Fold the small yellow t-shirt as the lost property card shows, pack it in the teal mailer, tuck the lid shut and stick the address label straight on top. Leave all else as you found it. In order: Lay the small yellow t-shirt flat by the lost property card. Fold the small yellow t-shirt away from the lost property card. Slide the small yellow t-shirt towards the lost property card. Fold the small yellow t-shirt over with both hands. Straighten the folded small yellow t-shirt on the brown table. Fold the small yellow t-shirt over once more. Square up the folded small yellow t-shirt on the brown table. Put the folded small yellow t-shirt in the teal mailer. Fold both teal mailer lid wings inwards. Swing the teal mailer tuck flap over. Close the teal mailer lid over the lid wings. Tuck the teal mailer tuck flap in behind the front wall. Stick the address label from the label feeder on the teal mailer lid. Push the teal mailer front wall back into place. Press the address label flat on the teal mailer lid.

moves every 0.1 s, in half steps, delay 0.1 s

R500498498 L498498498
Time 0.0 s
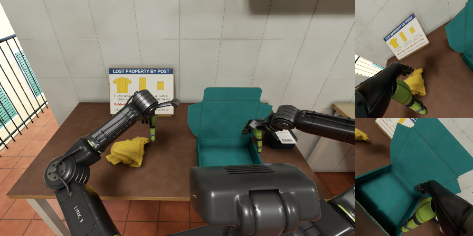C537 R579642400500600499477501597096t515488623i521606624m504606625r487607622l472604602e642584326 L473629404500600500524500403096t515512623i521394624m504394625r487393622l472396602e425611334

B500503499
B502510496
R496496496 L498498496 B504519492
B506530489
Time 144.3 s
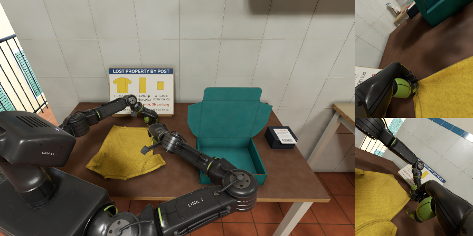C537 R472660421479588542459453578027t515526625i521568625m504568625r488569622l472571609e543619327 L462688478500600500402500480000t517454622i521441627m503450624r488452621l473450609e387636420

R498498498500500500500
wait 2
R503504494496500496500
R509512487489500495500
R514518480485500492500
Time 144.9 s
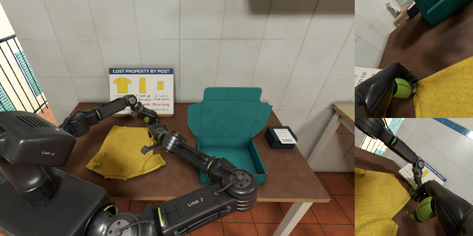C537 R472660421480590540459455580027t515526625i521568625m504568625r488569622l472571609e543619327 L462688478500600500402500480000t517454622i521441627m503450624r488452621l473450609e387636420

R515524476481500490500
R515528476479500488500
R514532478477500489500
R512534481474500487500e489472513
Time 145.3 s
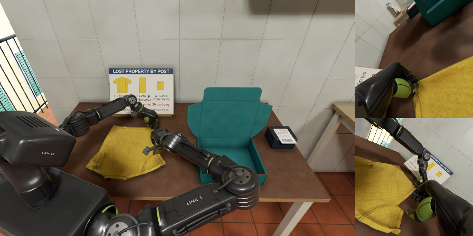C537 R476667415487596526456470585027t515526625i521568625m504568625r488569622l472571609e542614326 L462688478500600500402500480000t517454622i521441627m503450624r488452621l473450609e387636420

R510538481474500487500e488478519
R508538485476498487500e487488526
R507538489479500488500e487492528
R507542489483500492500
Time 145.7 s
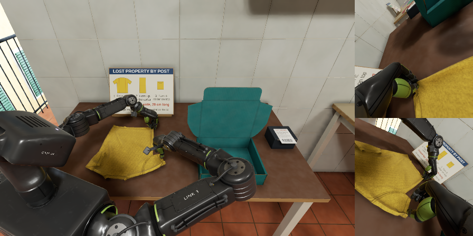C537 R479674412494599510454488588027t515526625i521568625m504568625r488569622l472571609e540610329 L462688478500600500402500480000t517454622i521441627m503450624r488452621l473450609e387636420

R505542489489500493500
R501540494494500497500
R500536496496500496500
R500528498498500498500
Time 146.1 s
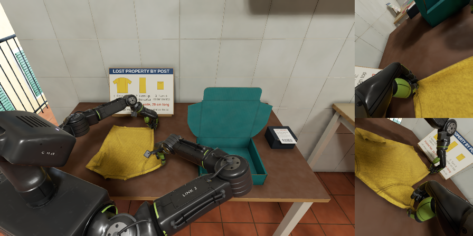C537 R481685410499600500454499589027t515526625i521568625m504568625r488569622l472571609e539611333 L462688478500600500402500480000t517454622i521441627m503450624r488452621l473450609e387636420

R498518498
R498508498
hold
hold
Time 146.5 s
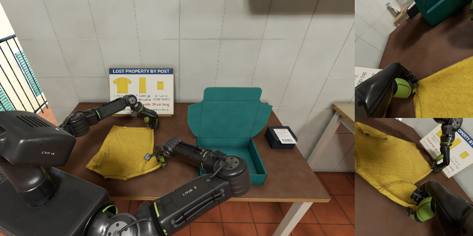C537 R481688409500600500454500589027t515526625i521568625m504568625r488569622l472571609e539613334 L462688478500600500402500480000t517454622i521441627m503450624r488452621l473450609e387636420

hold
R498498500
R498500500
R498502498
R498504498
hold
R500502498
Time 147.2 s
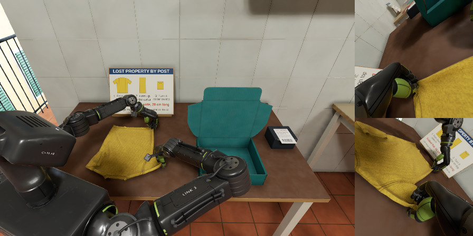C537 R481689409500600500454500589027t515526625i521568625m504568625r488569622l472571609e539614334 L462688478500600500402500480000t517454622i521441627m503450624r488452621l473450609e387636420

R500502498
R498502498
R498502498t500504499i500499500m500499500r500494500l500494500
Rt501512497i500496499m500498499
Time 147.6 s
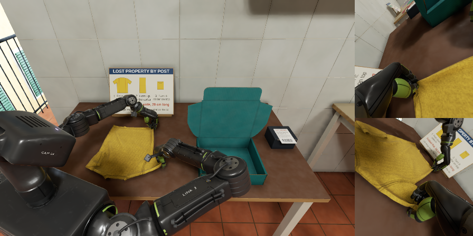C537 R481689410500600500454500589027t515526625i521568625m504568625r488569622l472571609e539614335 L462688478500600500402500480000t517454622i521441627m503450624r488452621l473450609e387636420

R500502498t500504500i500496500m500496500r500496500l500497500
Rt500502500i500499500m500499500r500498500l500498500
R500502498t502516495i500491498m500496499
Rt504533485i500482494m500491497r500497500l500497500
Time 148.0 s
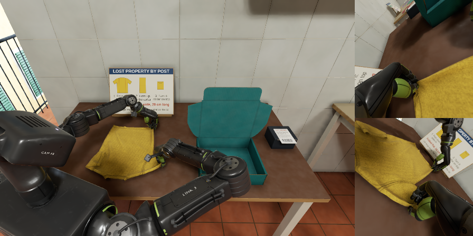C537 R481689410500600500454500589018t515532624i521565625m504565625r488563622l472565609e539614335 L462688478500600500402500480000t517454622i521441627m503450624r488452621l473450609e387636420

Rt505537480i499479492m501489496
Rt504526484i499483493m501491497r500497500l500497500
R498502498t503523487i499484494r500497500l500497500
Rt503519490i500485495m500495499
Rt502514493i500488496m500496499r500498500l501498500
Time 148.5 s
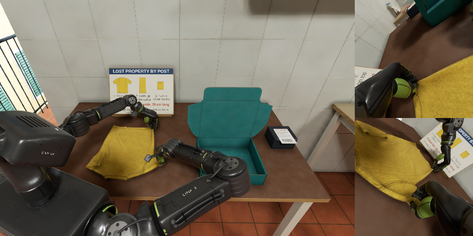C537 R481690410500600500454500589000t516546620i520560624m505559623r488559622l472561609e539614335 L462688478500600500402500480000t517454622i521441627m503450624r488452621l473450609e387636420

Rt501509497i500490498m500497500r500498500l501498500 L498498498
Rt501512495i500489497m500496499r500498500l500498500
Ri500488497l500498500
Rt503524487i500482493m500492497r500498500l500498500
R500502496t504528483i499480491m500491496
Rt504531481i499478490m500490496
Rr500499500l500499500
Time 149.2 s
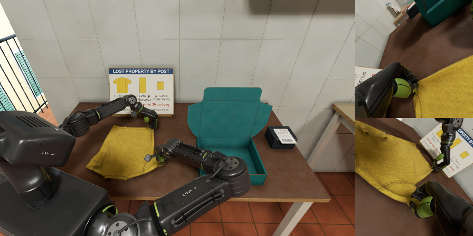C537 R481690410500600500454499589000t517545621i521559625m504557624r488555622l472557609e539614335 L462688478500600500402500480000t517454622i521441627m503450624r488452621l473450609e387636420

Rt506531481i502477490
Rt507532480i504476490m501490496r500499500l500499500
Rr500499500l500499500
Ri498475489r500498500l500498500
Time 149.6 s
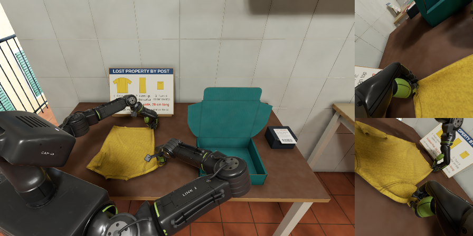C537 R481689410500600500454499589000t518547621i522560625m504554623r488554622l472556609e539614334 L461688478500600500402500480000t517454622i521441627m503450624r488452621l473450609e387636420

Rt503532480i498474489m501493497
hold
Rr500499500l500499500
Rt504533479i499473488m501492496r500498500l500499500
hold
Rl500499500
hold
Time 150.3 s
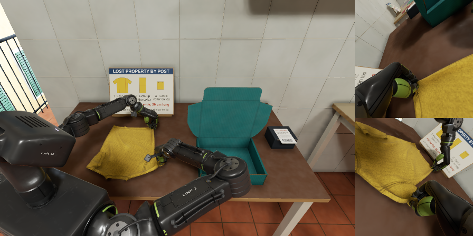C537 R481689409500600500454499589000t518548621i520560626m504552623r488551622l472553609e539614334 L461688478500600500402500480000t517454622i521441627m503450624r488452621l473450609e387636420

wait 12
R496494498500496498500 L498494498
R494484499500490498500 L496490498
R490472501500486500500 L494486499500500498500
R488464499500482500500 L492484497502500496500
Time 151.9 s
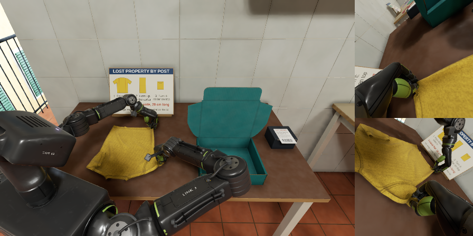C537 R480687410500600500450500587000t518548621i520561626m504552623r488551622l472553609e539613334 L461687478500600500402500480000t517454622i521441627m503450624r488452621l473450609e387636420

R484460498500480500500 L492482497502500496500
R480458500500478500500 L492482499502500496500
R480462500498478498500 L492482499500502496500
R480468500498478498500 L492484497500502496500
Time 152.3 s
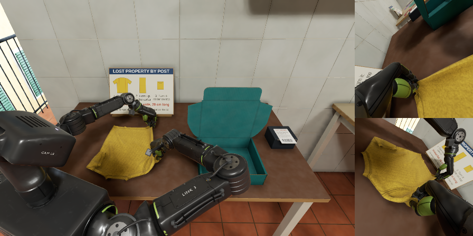C537 R477679410500600500437500578000t518548621i520561626m504552623r488551622l472553609e538611334 L460684478503600501402503480000t517454622i521441627m503450624r488452621l473450609e383635421

R478470498500474500500 L490486499502500496500e484494504
R474472499500472502500 L490486499502500496500e482492502
R472474499500470500500e490506521 L490486497500500496500
R470476499500468500500e487502526 L488488497500500496500
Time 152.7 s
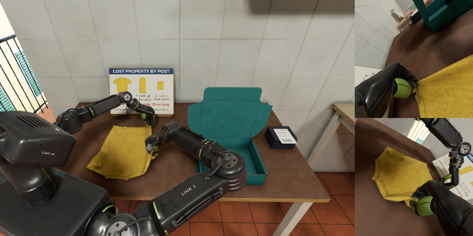C537 R472673410500600499423500564000t518548621i520561626m504552623r488551622l472553609e537612337 L459681478506600501402506481000t517454622i521441627m503450624r488452621l473450609e379634422

R468476500500468500500 L488488497502500496500
R466480500500468500500 L486490498502500496500
R464482500500468500500 L486490498
R464486498500468500500 L486492498500500496500
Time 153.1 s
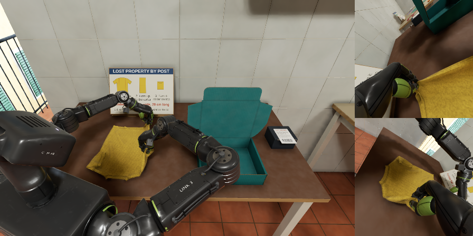C537 R465669410500600500410501544000t518548621i520561626m504552623r488551622l472553609e534613342 L456679478509600502402509481000t517454622i521441627m503450624r488452621l473450609e375633422

R464488498500468500500t503532478 L488492497500500496500
R462492498500468500500 L486494500500500496500
R462496500500470500500 L486494500502500496500
R460498498500470500500e470508538 L486496498
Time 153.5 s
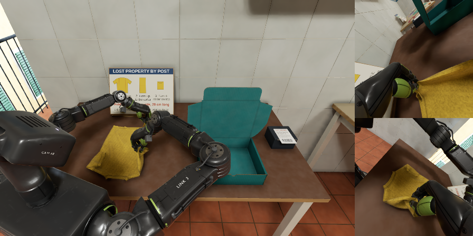C537 R457667410500600500402500521000t518548621i520561626m504552623r488551622l472553609e530615350 L453678478512599502403512481000t517454622i521441627m503450624r488452621l473450609e371634423

R458498499500468500500e466504538 L486496498500500498500
R456496499500468500500 L486494498500500496500
R458496499500470500500 L484496498502500496500
R460498498500470500500 L484496498502500496500
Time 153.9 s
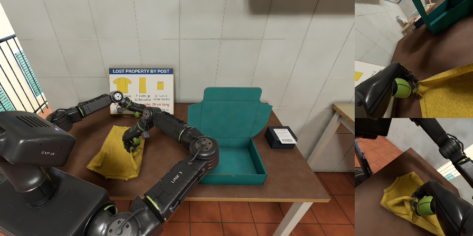C537 R448667410500600499400500498000t518548621i520561626m504552623r488551622l472553609e523616358 L450677478514599502403514481000t517454622i521441627m503450624r488452621l473450609e367634423

R460500500500468500500 L484498498502500496500
R462502500500468500500 L484498498502500496500
R464508500500468500500 L482502498500500496500l500501500
R464516500500468500500e453510531 L480506498499500494500
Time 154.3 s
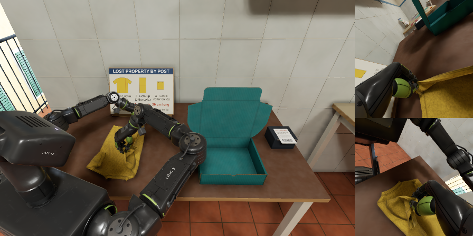C537 R440667411501600499403500474000t518548621i520561626m504551623r488551622l472553609e514619365 L447678478517598503403517481000t517454622i521441627m503450624r488452621l473450609e362636422

R466522500500468500500 L480508498501500494500
R470524499500470500500 L482510498501500494500
R474526499500472500500i500472487 L488512497501500494500
R478528498502474500500 L492512497501500494500
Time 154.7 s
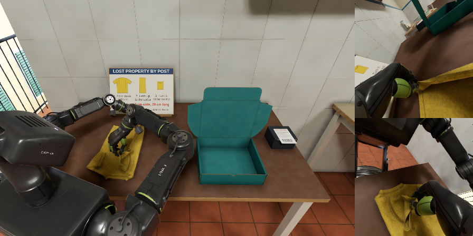C537 R432673411501600499412500453000t519549621i520561626m504551623r488551622l472553609e504622372 L443680478522598504404522481000t517454622i521441627m503450624r488452621l472451609e357638422

R480528498502478500500 L496510496501500494500
R484526498500482500500 L498510496501500494500
R490522499500486500500 L498510496502500496500
R494516499500490500500 L500506498
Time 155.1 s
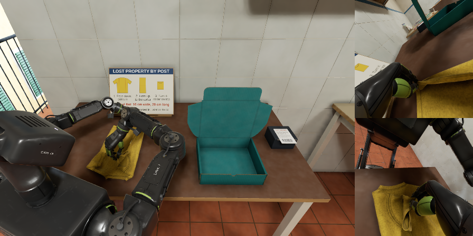C537 R428679411501600499420500439000t519549621i520561626m504551623r488551622l472553609e497627375 L442683478526596505405526482000t517454622i521441627m503450624r488452621l472451609e354642421

hold
hold
hold
hold
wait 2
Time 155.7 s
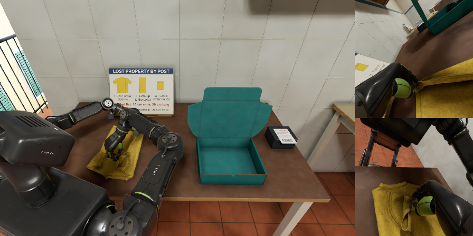C537 R428680412501600499422500437000t519549621i520561626m504551623r488551622l472553609e494628376 L442684478526596505405527482000t517454622i521441627m503450624r488452621l472451609e354643420

hold
R502498498
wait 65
R498498496502498500500 L502498496502500498500
R494498497 L500498496502498496500
R488500497504498498500 L498500496502498496500
R486500498504498498500 L498500498501500494500
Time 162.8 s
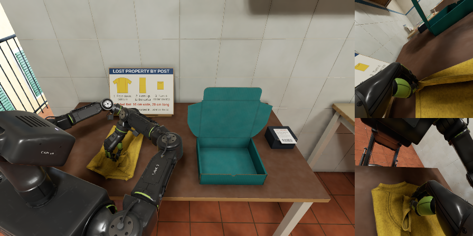C537 R427680411501600500423501436000t519549621i520561626m504551623r488551622l472553609e494628376 L442684478528596506406528481000t517454622i521441627m503450624r488452621l472451609e353643420

R486502498506496497500e487508506 L498502498501500494500
R486504500506496495500e485514506 L496502496501500494500
R486506498506496495500e483508506 L496502496501500494500
R488506497506496495500e486502504 L496504496501500494500
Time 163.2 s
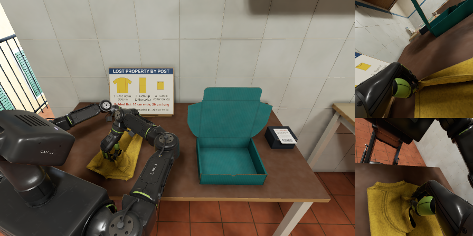C537 R423682412504600504425506434000t519549621i520561626m504551623r488551622l472553609e491629377 L441685478533594507407533482000t517454622i521441627m503450624r488452621l472451609e351645419

R488504497506496495500e486498504 L498502496501500492500
R490508499506496495500e484496504 L498504496501500492500
R490510499504498496500 L498502498501500494500
R492510499504498496500 L498502498502500496500
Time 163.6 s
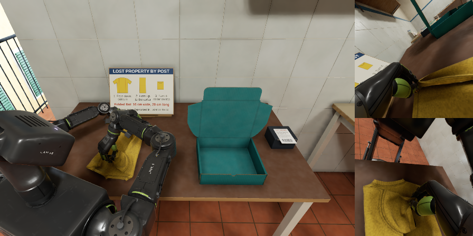C537 R421684412507599508427511433000t519549621i520561626m504551623r488551622l472553609e488629378 L440686478538592507409538482000t517454622i521441627m503450624r488452621l472451609e349648418

R494506499504498498500 L498500498502498496500
R498504498504498498500 L500502496502500496500
L500500496
L502498498500500500500
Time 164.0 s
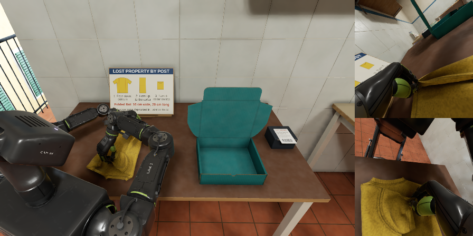C537 R420685413509599510428514432000t519549621i520561626m504551623r488551622l472553609e486629379 L440686478540591508411541482000t517454622i521441627m503450624r488452621l472451609e348650418

hold
hold
hold
R500498496498500500500t502531479 L500496496500500502500
R497498494t501522487i500477491m500496498r500502500l500501500 L498496496500500504500t502473485i498524490m502505497r500498500l500497500
